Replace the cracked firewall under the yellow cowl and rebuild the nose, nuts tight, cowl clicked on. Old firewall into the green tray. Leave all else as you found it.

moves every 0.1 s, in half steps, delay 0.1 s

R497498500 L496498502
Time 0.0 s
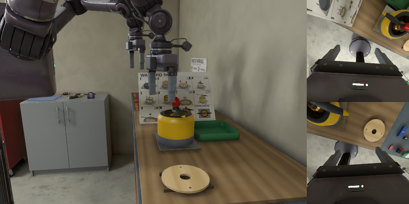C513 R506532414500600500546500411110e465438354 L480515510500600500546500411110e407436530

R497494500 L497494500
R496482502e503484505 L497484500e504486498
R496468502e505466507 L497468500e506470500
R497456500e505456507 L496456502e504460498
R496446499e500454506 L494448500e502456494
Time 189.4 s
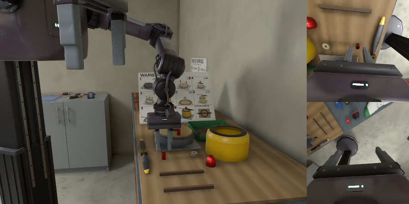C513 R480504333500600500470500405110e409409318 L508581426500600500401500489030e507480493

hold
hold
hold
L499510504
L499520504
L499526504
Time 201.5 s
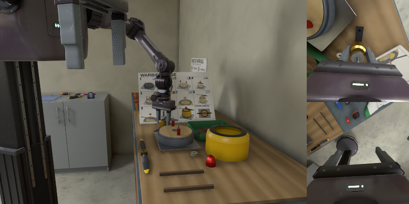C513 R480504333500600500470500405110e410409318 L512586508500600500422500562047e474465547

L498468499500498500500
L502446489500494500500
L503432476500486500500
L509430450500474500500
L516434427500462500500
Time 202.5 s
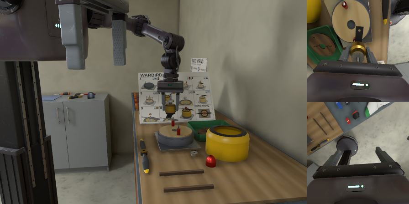C513 R481504333500600500470500405110e410409318 L519559481500600500401501516047e482462541

L516470424500458500500
L511498448500472500500
L504524474500486500500
L499528492
L499520502
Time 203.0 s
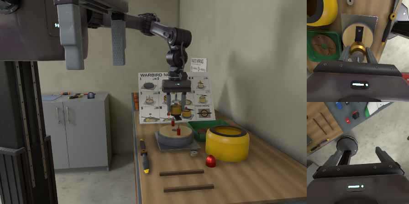C513 R480504333500600500470500405110e409409318 L523558466500600501401500490047e494463529

L499512502
L496508502
L497504500
hold
hold
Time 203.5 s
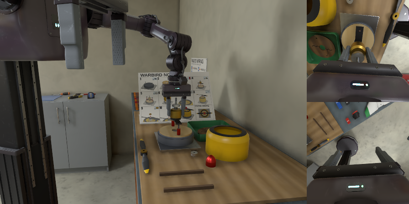C513 R480504333500600500470500405110e409409318 L523561466500600500401500490047e495464528

hold
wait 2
L497496500500498500500
L497496503
hold
L497496500
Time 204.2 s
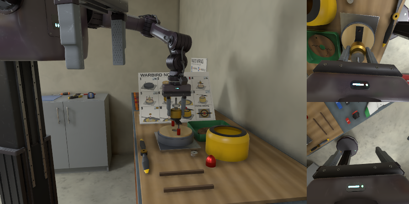C513 R480504333500600500470500405110e409409318 L523561467500600500401500489047e495464529

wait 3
L498498499
L498502499
L497508500
L497510500
L497512500
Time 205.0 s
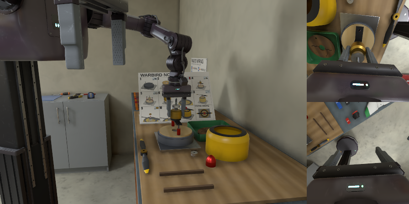C513 R480504333500600500470500405110e409409318 L523562466500600500401500489047e495465528

L497514500
L499514502
hold
hold
hold
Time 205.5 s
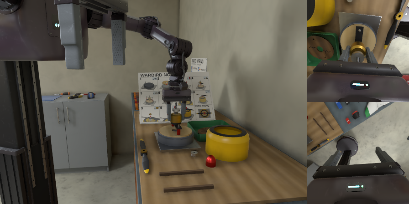C513 R480504333500600500470500405110e409409318 L523566466500600500401500489047e495466527

L496496502
hold
L496498499
hold
hold
L498496499
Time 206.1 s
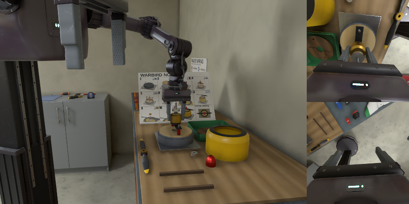C513 R480504333500600500470500405110e409409318 L523566466500600500401500489047e495466528

L500496500
hold
L499498502
L497500500
L497502500
hold
